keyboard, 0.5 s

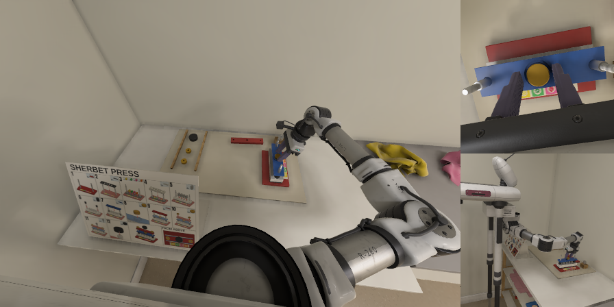R 217 545 451, -34 94 3, 7 -1 100, 39. Base. Head 7 50. Camera 1460, 0 77 64, 100 0 0

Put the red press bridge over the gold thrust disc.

> a36 r27 w52 k1 l6 z13
